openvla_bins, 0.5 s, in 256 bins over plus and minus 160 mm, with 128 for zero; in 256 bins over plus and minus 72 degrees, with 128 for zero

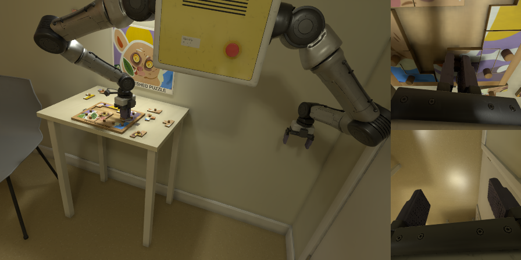R 484 61 1124, -14 86 49, 97 22 -11, 94. L -349 -74 1164, -14 86 48, 47 -37 80, 10. Base. Camera 1340, 14 -86 -49

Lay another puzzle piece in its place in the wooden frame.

128 128 128 128 128 128 255 128 126 127 128 128 128 69 128 128 128
